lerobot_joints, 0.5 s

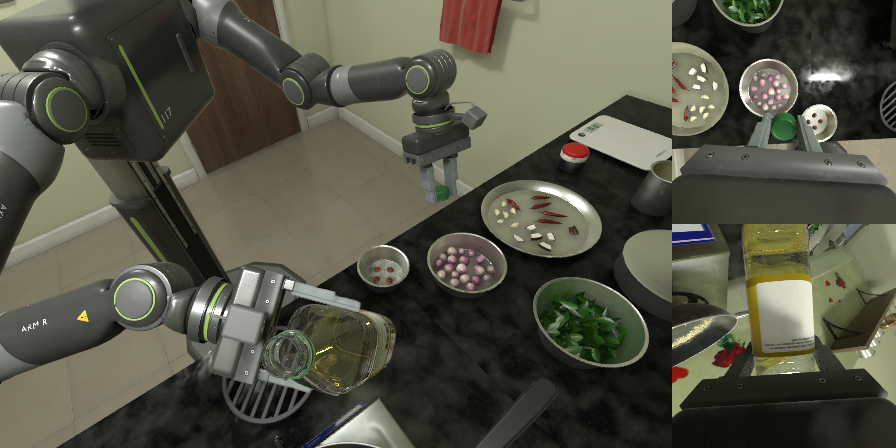R joints -2 69 117 20 -33 82, 568 -468 303, 97 -2 -25, 15 86 49, 74. L joints 68 -15 43 13 -90 159, 679 -106 201, 17 -29 -94, -77 -63 6, 35. Torso joints 775. Camera 643 -629 664, -22 66 -72, 97 20 -12
{"right_j1.pos": -2.4, "right_j2.pos": 69.2, "right_j3.pos": 116.7, "right_j4.pos": 20.5, "right_j5.pos": -33.3, "right_j6.pos": 82.0, "right_grip.pos": 67, "left_j1.pos": 68.5, "left_j2.pos": -14.8, "left_j3.pos": 43.1, "left_j4.pos": 13.0, "left_j5.pos": -90.3, "left_j6.pos": 159.2, "left_grip.pos": 32, "t1.pos": 774.9}

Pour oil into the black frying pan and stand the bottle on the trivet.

{"right_j1.pos": -24.2, "right_j2.pos": 87.4, "right_j3.pos": 130.9, "right_j4.pos": -11.9, "right_j5.pos": -36.0, "right_j6.pos": 109.2, "right_grip.pos": 59, "left_j1.pos": 56.5, "left_j2.pos": -15.7, "left_j3.pos": 50.3, "left_j4.pos": 1.5, "left_j5.pos": -85.9, "left_j6.pos": 159.1, "left_grip.pos": 25, "t1.pos": 775.0}
